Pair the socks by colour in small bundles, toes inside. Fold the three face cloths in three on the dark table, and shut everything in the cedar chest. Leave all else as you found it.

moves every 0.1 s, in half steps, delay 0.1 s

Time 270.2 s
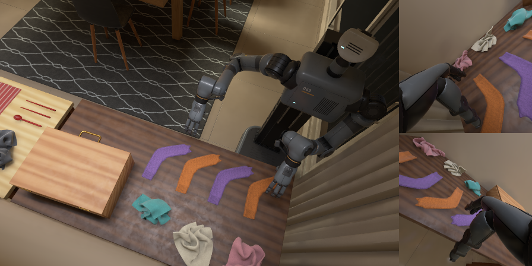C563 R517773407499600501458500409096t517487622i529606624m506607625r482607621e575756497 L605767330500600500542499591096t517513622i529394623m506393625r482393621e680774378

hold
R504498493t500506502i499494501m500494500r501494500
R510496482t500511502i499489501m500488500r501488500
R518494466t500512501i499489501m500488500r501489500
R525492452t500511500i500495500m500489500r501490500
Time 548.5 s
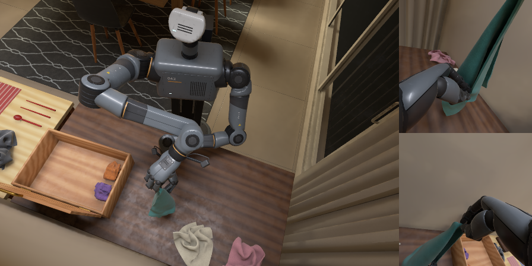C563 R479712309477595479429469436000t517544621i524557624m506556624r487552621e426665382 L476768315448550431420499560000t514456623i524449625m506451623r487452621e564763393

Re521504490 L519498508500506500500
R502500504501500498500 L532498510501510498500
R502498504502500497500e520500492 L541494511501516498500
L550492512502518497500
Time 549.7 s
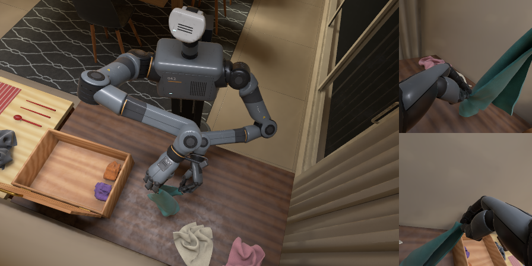C563 R479712308479596481429472436000t517544621i524557624m506556624r487552621e426662383 L501762319433560456445500583000t514455623i524450625m506450624r487452621e599753399

R497502501 L538478497503518485500
R497502501501496498500 L536478497502518482500
R497504501 L534476496502518482500
R497504501500496500500 L532474495502516482500
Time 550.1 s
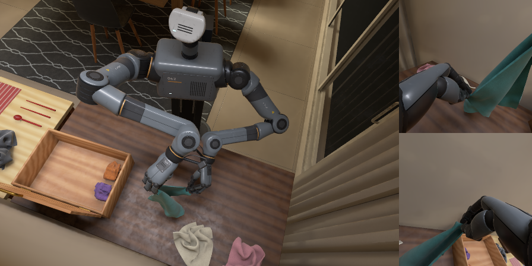C563 R478712307480596481430472434000t517544621i524557624m506556624r487552621e425663384 L509757318435568466457503590000t514455623i524451625m506450624r487452621e609743400

R497504501500496500500 L533476494502516482500
R497504501500496500500 L530478491501516484500
R497504501 L528478490500514483500
R497506501500496500500 L525476488501514481500
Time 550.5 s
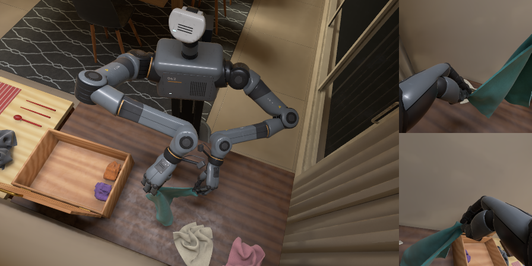C563 R477713306480596480432472432000t517544621i524557624m506556624r487552621e423663384 L516751315442577475470508595000t514455623i524451625m506450624r487452621e617729399

R497508501500496500500 L526478486501512481500
R497510501500496500500 L524478485498512482500e493460471
R499512502500496500500 L523476484498512482500
R499512502501494498500 L523476484499510480500
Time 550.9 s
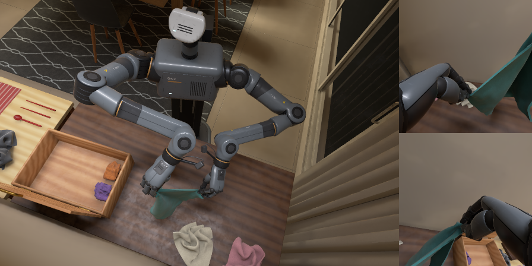C563 R476714305481596480434472430000t517544621i524557624m506556624r487552621e422664384 L521747312450584480479511597000t514455623i524451625m506450624r487452621e619721398

R498512499501494498500 L522478486499510480500
R498512499500494500500 L517478485496510481500
R497514501 L517478485496510481500
R497516501500496500500 L515478486496510481500
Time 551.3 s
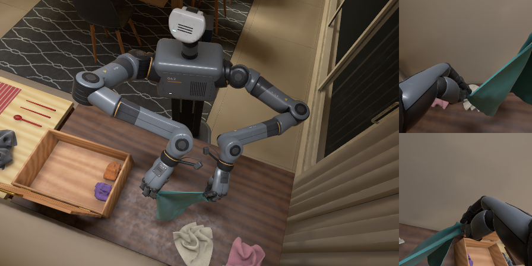C563 R476717304482596479438472427000t517544621i524557624m506556624r487552621e421665384 L525741308463591482490515598000t514455623i524451625m506450624r487452621e619712396

R498516499500494500500 L515478486496508481500
R497518498500494500500 L512480486496508481500
R497520498500494500500 L509482487495508482500
R498522499500494500500 L506482487493508481500
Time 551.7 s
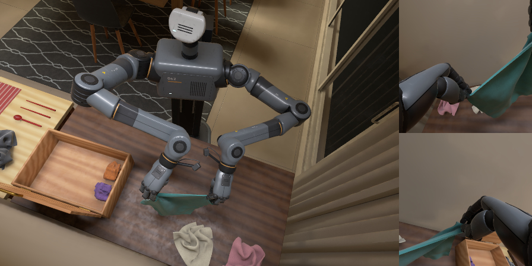C563 R475721303483596478441472424000t517544621i524557624m506556624r487552621e419667384 L528736304475595482499519598000t514455623i524451625m506450624r487452621e617708393

R498524499501494498500 L506482485495508479500
R497526498500492500500 L506484485496506481500
R497526498500492500500 L503484485493506481500
R497526498500494500500 L502486487492506483500
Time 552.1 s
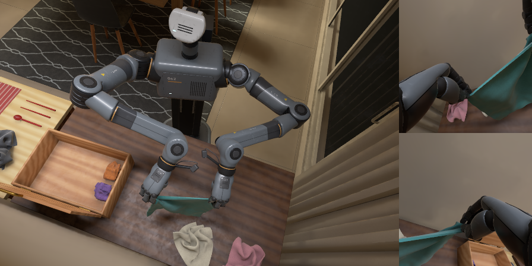C563 R475726302484596477445472421000t517544621i524557624m506556624r487552621e418669383 L529733300487597480506521598000t514455623i524451625m506450624r487452621e615706390

R497524498500496500500 L500488490496504485500
R498518499500496500500 L500490493498502489500
R499512502 L501494496497502493500
hold
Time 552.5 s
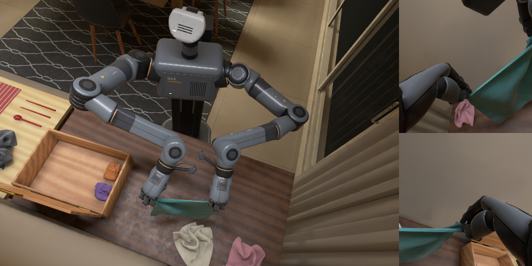C563 R474730300485596477448472419000t517544621i524557624m506556624r487552621e416672383 L529731297496597477512523596000t514455623i524451625m506450624r487452621e612705386

R501502506 L503500502498500499500
hold
hold
hold
